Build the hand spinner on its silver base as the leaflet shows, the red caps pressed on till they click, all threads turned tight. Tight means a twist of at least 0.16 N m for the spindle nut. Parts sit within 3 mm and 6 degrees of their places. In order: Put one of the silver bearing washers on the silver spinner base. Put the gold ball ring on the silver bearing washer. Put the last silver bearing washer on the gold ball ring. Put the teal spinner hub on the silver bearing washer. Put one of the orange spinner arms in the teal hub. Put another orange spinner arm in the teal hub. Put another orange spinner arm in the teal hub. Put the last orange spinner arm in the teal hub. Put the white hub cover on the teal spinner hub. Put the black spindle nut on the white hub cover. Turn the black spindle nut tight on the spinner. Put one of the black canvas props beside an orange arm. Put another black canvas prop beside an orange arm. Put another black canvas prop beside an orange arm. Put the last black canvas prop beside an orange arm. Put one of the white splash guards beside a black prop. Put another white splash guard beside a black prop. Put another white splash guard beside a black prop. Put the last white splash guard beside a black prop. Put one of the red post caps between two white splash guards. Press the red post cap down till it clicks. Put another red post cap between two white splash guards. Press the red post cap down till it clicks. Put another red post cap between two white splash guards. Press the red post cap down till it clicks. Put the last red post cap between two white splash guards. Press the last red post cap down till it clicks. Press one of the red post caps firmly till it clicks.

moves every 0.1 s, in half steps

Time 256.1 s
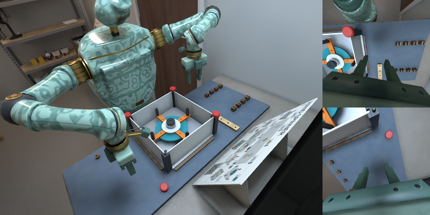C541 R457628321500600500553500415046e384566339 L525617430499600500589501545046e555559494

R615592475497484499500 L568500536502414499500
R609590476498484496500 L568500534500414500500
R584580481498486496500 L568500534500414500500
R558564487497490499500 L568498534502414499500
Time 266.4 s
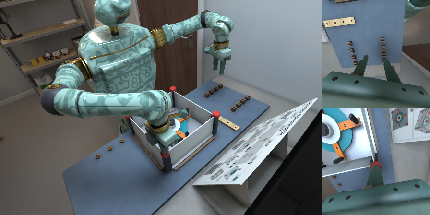C541 R484624333502600499562498422000e412565344 L557617446499600501468499595046e553568518

R498492501
R498488501
hold
hold
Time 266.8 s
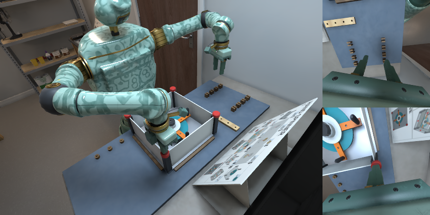C541 R484622333502600500562499422000e412564344 L557617446499600501468499595046e553568518

hold
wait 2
R487484500500502500540
R469468500500504500540
R431464500500508500537
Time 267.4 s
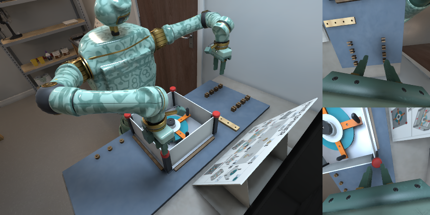C541 R481619332502600500561499421039e409562343 L557617446499600501468499595046e553568518

R397472499500514500500
R376484496501518502500
R369494497501518502500
R369500499501518502500
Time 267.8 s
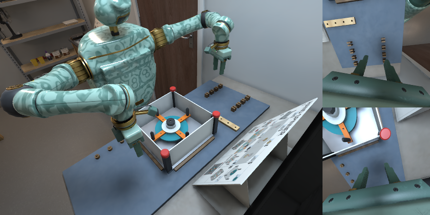C541 R458616332502600499552498414046e385560340 L557617446499600501468499595046e553568518

R367500500501518502500
R366500498501518502500
R368500497501518502500
R377500498501518502500
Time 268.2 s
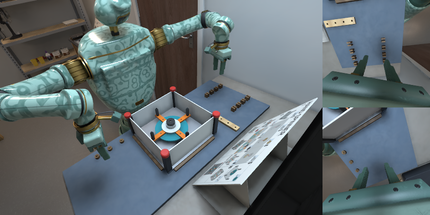C541 R430616331502600499540498408046e358564345 L557617446499600501468499595046e553568518

R391502500501516502500
R424500499501512502500
R455500499
R482500500
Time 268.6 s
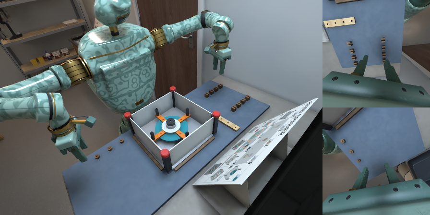C541 R413616330502600499532498405046e343568351 L557617446499600501468499595046e553568518

hold
hold
R504500509500500500460
R509500522500500500460
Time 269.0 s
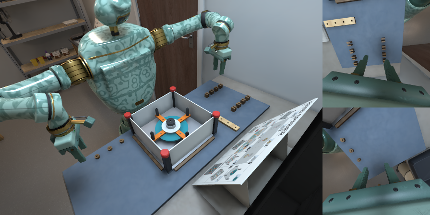C541 R413616331501600499532499405041e343569351 L557617446499600501468499595046e553568518

R523498551500500500460
R538498579
R547498597
R550500607
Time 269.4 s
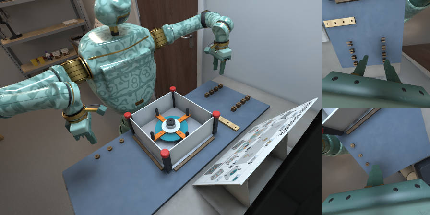C541 R420616346501600499532498405000e347567349 L557617446499600501468499595046e553568518

R551500609
R551500611
R551500609
R550504607
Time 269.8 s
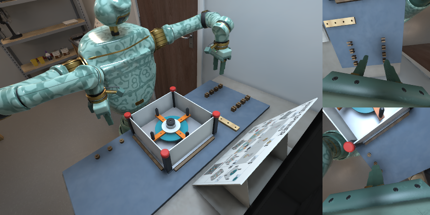C541 R431616369501600498532498405000e363563343 L557617446500600501468499595046e553568518

R546520600e608490479
R542534586
R528534558
R514522533
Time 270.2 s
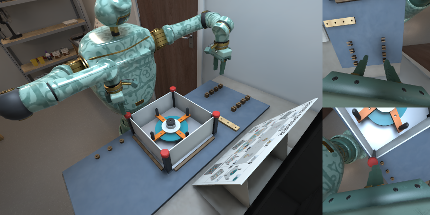C541 R439622386501600499532499405000e383563340 L557617446499600501468499595046e553569518

R504510513
hold
R500500500
hold
hold
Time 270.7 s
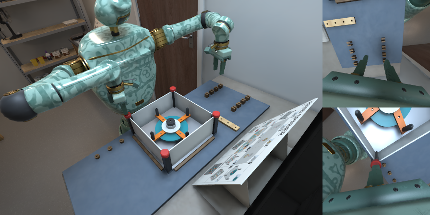C541 R440623388502600500532499405000e385563339 L557617446499600501468499595046e553569518

R503502501499500498500
R507504501
R505506502501500497500
R503506501
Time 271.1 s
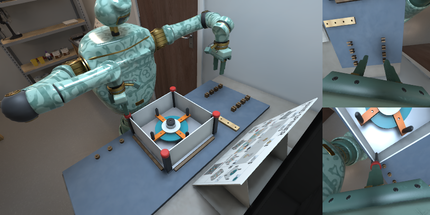C541 R441624388503600500532499405000e386564339 L557617446499600501468499595046e553569518

hold
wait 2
R500510500
R500518500
R500522500
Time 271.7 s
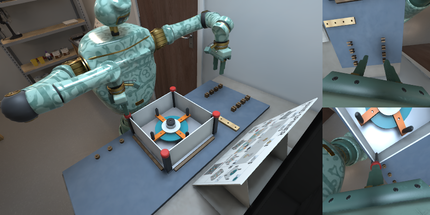C541 R441624388503600500532499405000e386564339 L557617446500600501468499595046e553568518

R500526500
R500528500
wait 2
R500518500
R498510501
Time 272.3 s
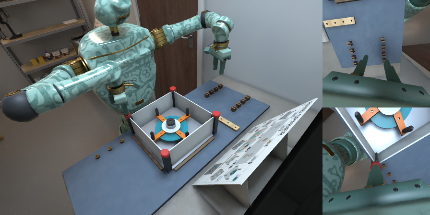C541 R441624388503600499532499405000e386564339 L557617447499600501468499595046e553569518

R498498501
R499490503
R499488503
hold
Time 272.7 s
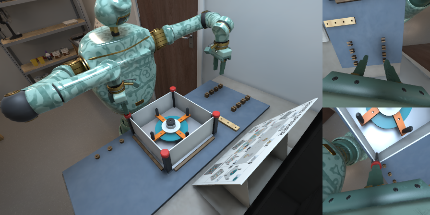C541 R441623388503600500532499405000e386564339 L557617446499600501468499595046e553569518

hold
hold
R496486491500500500540
R489472477500500500540
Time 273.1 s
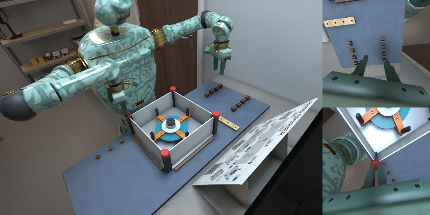C541 R440621387503600500532499405024e385563340 L557617446499600501468499595046e553569518

R475466448500500500537
R460470422
R448482403
R447494395499500503500
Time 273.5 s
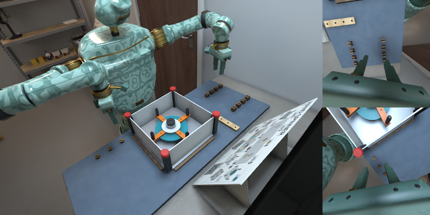C541 R432616369503600500532499405046e365563342 L557617446499600501468499595046e553569518

R448500392
R447500390
R445500391
R443500392
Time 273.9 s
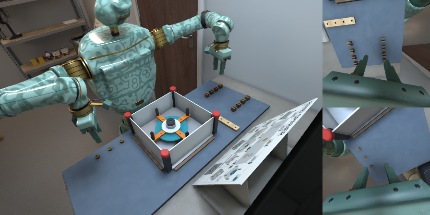C541 R421616347502600500532499405046e349567348 L557617446499600501468499595046e553569518

R450502402
R456502414497502504500
R471500441
R484500468
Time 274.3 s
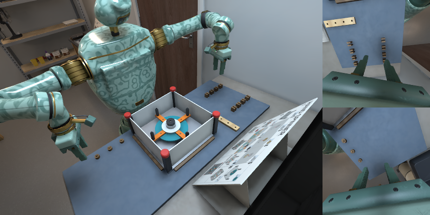C541 R413616331501600500531499405046e343570351 L557617446499600501468499595046e553569518

R494500487
hold
hold
hold
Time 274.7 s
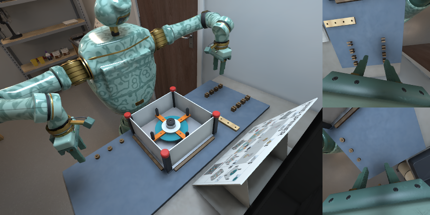C541 R412616330501600499531499405046e343570351 L557617446499600501468499595046e553569518

hold
hold
hold
hold
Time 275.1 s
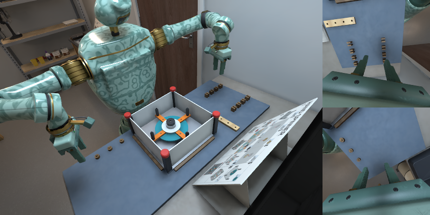C541 R413616330501600499531499405046e343570351 L557617446499600501468499595046e553569518

done
